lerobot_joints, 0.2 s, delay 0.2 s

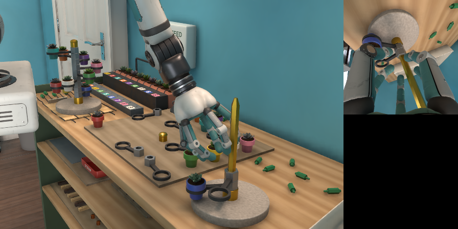R joints 2 27 130 -94 23 134, 541 -112 135, 36 -40 -84, 58 -61 54, 64, tips 0 -40 146, 23 -7 147, 24 33 146, -23 32 146, -23 -7 147. Torso joints 804. Camera 159 -844 504, 33 89 -33, 94 -35 0
{"j1.pos": 1.9, "j2.pos": 27.4, "j3.pos": 130.0, "j4.pos": -93.8, "j5.pos": 22.7, "j6.pos": 133.8, "grip.pos": 40, "thumb_x.pos": 0.0, "thumb_y.pos": -40.2, "thumb_z.pos": 146.3, "index_x.pos": 23.4, "index_y.pos": -6.9, "index_z.pos": 147.4, "middle_x.pos": 23.6, "middle_y.pos": 32.7, "middle_z.pos": 146.2, "ring_x.pos": -23.3, "ring_y.pos": 31.8, "ring_z.pos": 146.4, "little_x.pos": -22.8, "little_y.pos": -6.7, "little_z.pos": 147.0, "t1.pos": 804.3}

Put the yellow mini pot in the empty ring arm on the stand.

{"j1.pos": -4.5, "j2.pos": 15.7, "j3.pos": 133.9, "j4.pos": -59.7, "j5.pos": 24.4, "j6.pos": 93.6, "grip.pos": 35, "thumb_x.pos": 0.0, "thumb_y.pos": -36.5, "thumb_z.pos": 146.3, "index_x.pos": 33.2, "index_y.pos": -10.1, "index_z.pos": 146.1, "middle_x.pos": 21.3, "middle_y.pos": 29.8, "middle_z.pos": 146.2, "ring_x.pos": -20.9, "ring_y.pos": 29.2, "ring_z.pos": 146.4, "little_x.pos": -33.3, "little_y.pos": -10.9, "little_z.pos": 146.7, "t1.pos": 804.1}
